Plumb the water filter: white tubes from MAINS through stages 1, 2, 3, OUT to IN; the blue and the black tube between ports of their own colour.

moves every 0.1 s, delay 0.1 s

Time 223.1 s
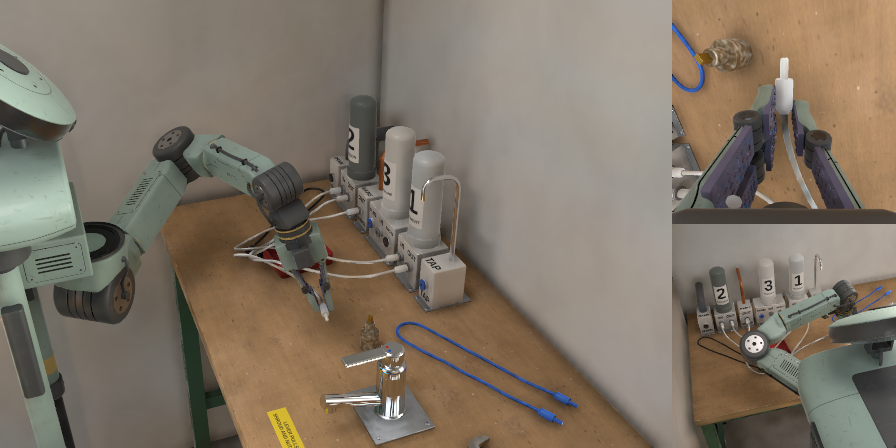C531 R494711543533594497407532482013e420672615

R519488505501489485500e493489498
R522488507499487486500e495492499
R525487510496486488500e499497499
R526486514494484492500e509509501
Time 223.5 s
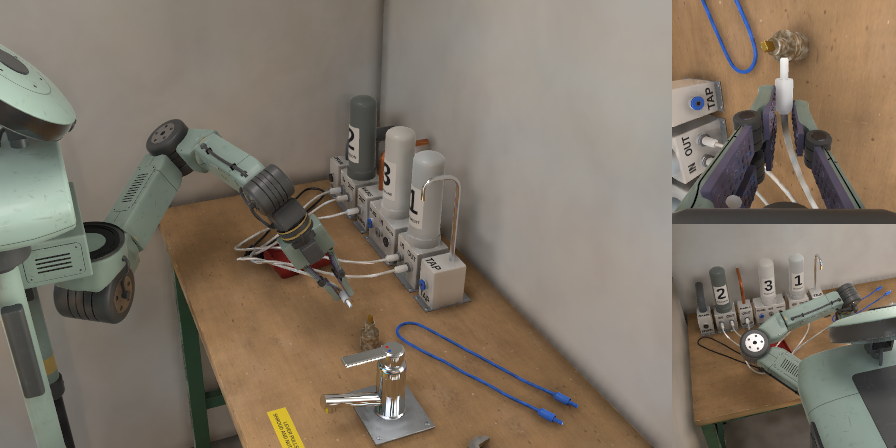C531 R502706546551586505420550467013e417668614

R526486516492483495500e514514501
R523489518491482497500
R520491519491482497500
R515493522492482498500
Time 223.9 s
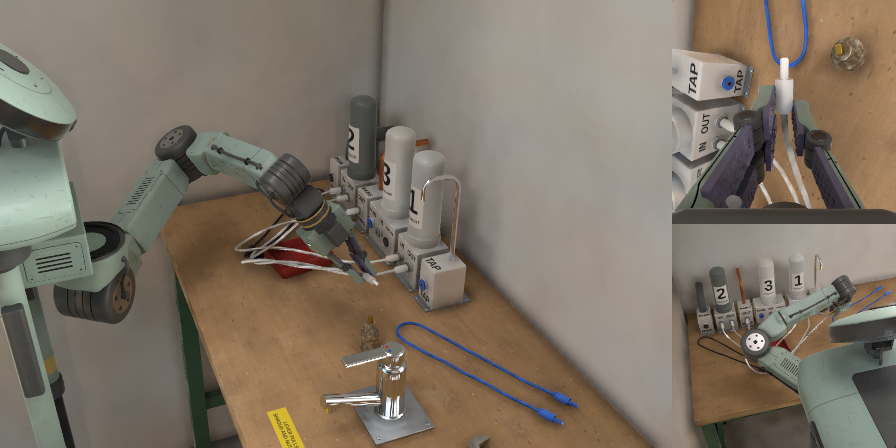C531 R513701552555583508434549443013e421671614

R511495523492483498500
R507498525492483498500
R503500527492482497500
R500502529493482497500e487503505
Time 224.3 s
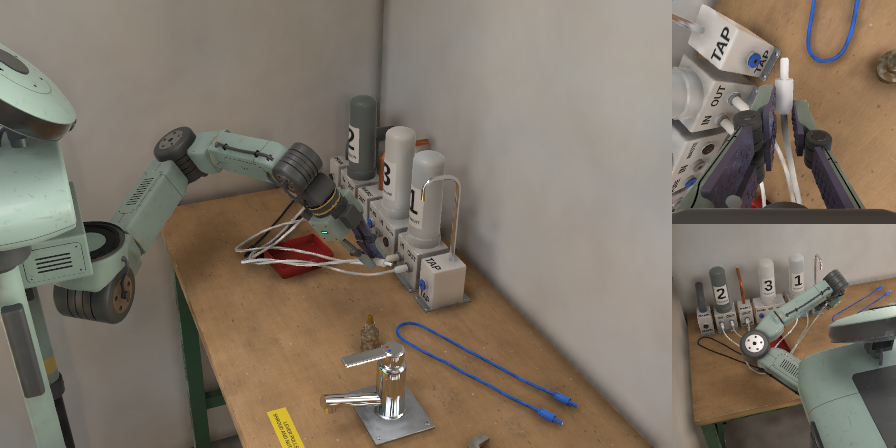C531 R517700562555583512452543424013e420672615

R498504531493481498500e484503506
R495507533493482498500e482505507
R492509535493482498500e481509508
R490510537493482499500e480509508
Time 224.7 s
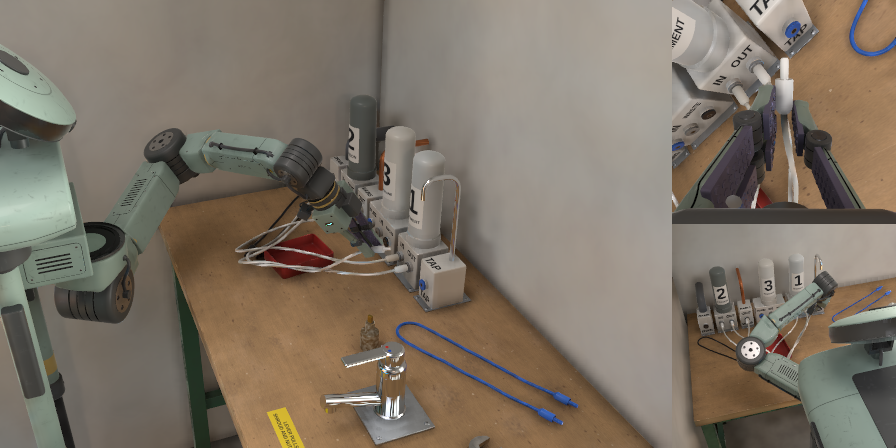C531 R516702575554582517475535410013e414674618

R489512537493482501500e482508506
R490512534492483504500e488506504
R491512531491485508500e495504502
R493510528490487510500e501503501
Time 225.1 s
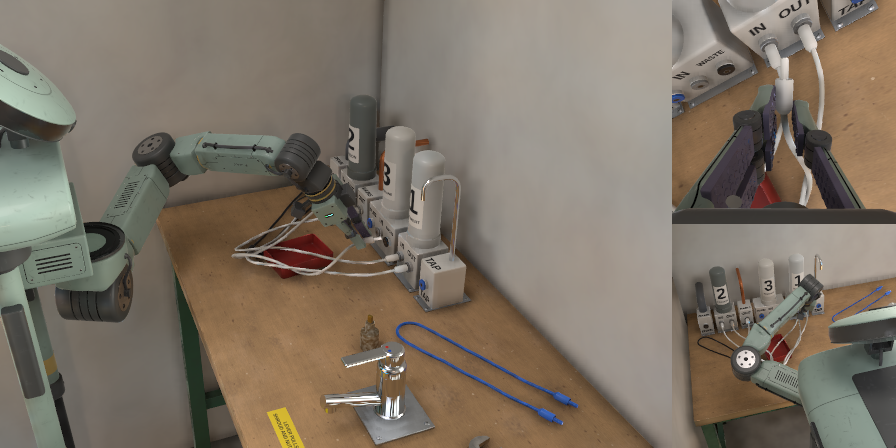C531 R511706590547586521498524403013e407678620

R493510526489488511500e504502500
R494510525489488512500e505496498
R495510525490488511500e506493497
R496510525491487510500e507498498
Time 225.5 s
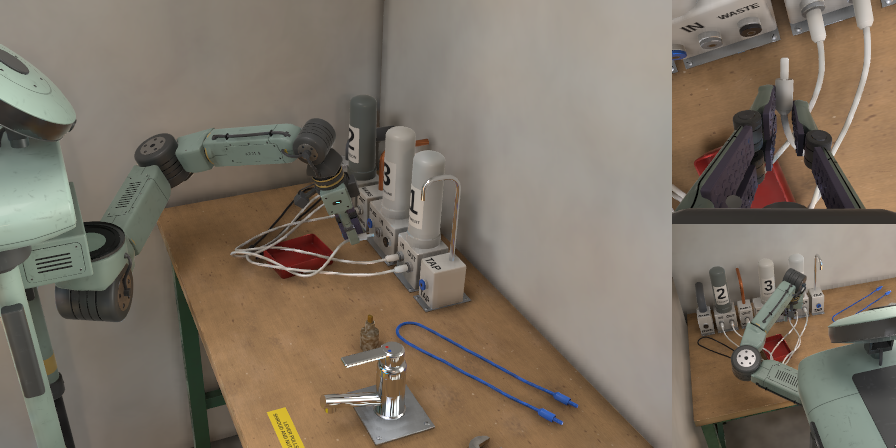C531 R509711600530595513512510401013e408678620

R496511525491486509500e508502499
R498515526493486507500e506506500
R501516527495487504500e504508501
R505515521498491501500e504508501
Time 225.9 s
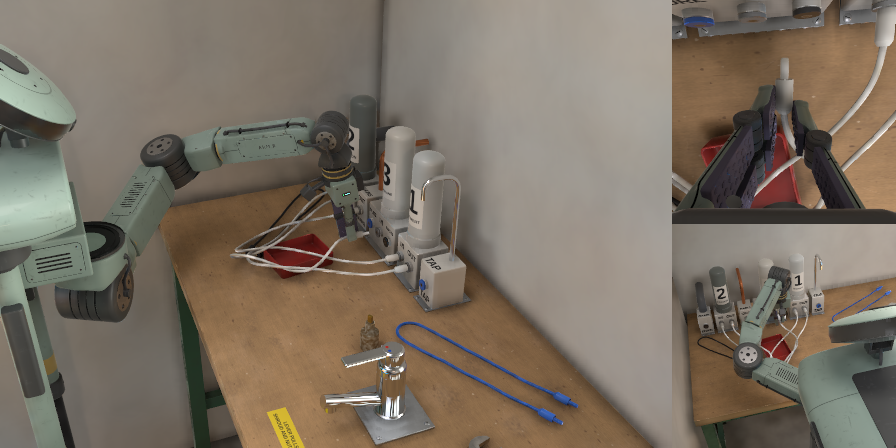C531 R508716611516598506531501405013e411678620

R507510513e504504500
R505506506
hold
hold
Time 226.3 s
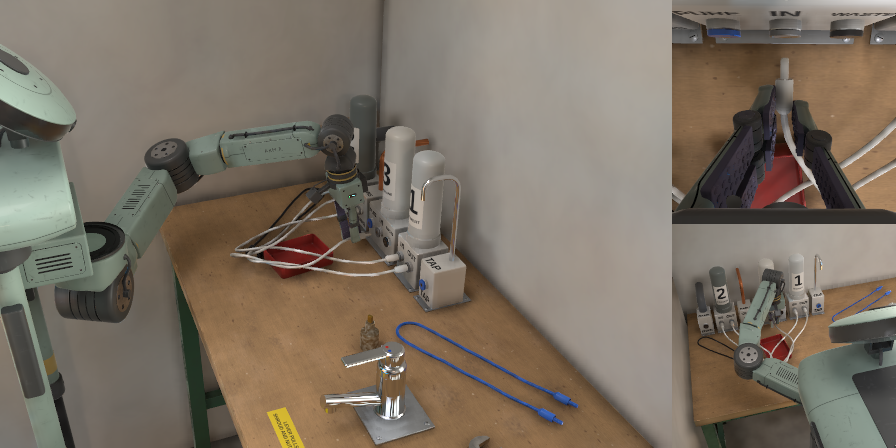C531 R510720616516599506536500407013e413681620

hold
hold
R504499501
R508499502
R510500503
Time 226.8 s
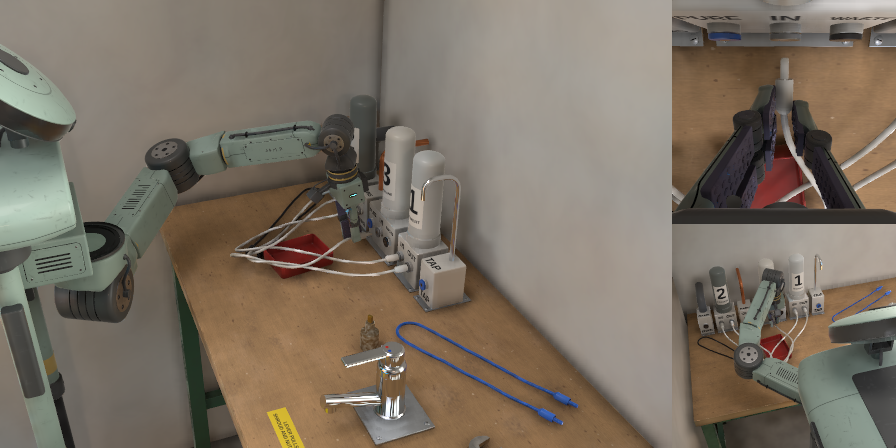C531 R511720616516599506536500407013e413681620

R509500504
R508500504
R508500503
R509500503501500499500
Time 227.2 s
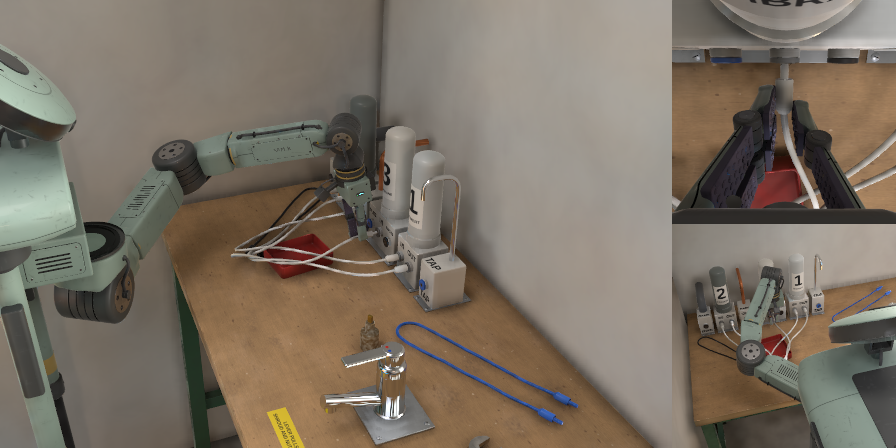C531 R515720618515599506536500407013e418681619

R510501504501500497500
R510501504
R511501504501500496500
R514501505
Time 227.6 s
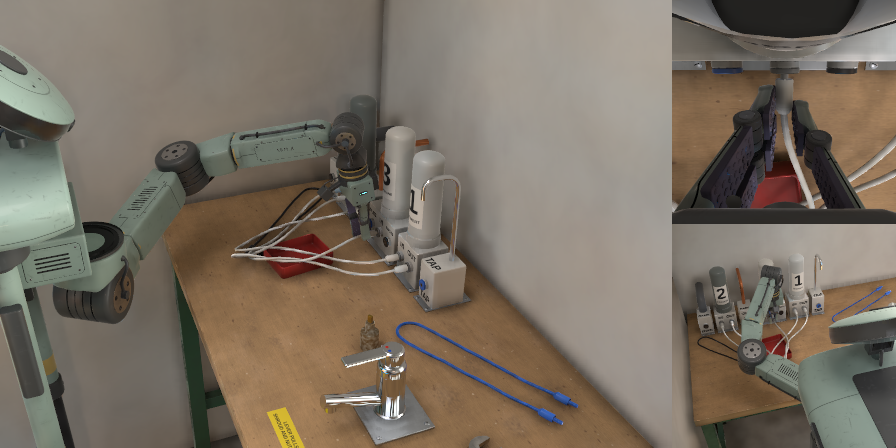C531 R516720618516599506536500407013e419681618

R516501506502500495500
R513501505
R512501504
R507500502501500497500
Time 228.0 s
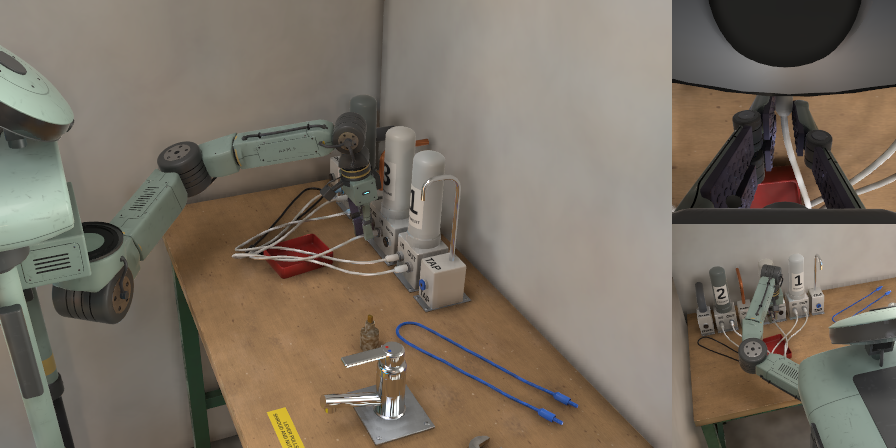C531 R517720619516598506536500407013e420682618

R502500501500500499500e498496500
R499500499500500500500
R497500499500500501500
R496500498
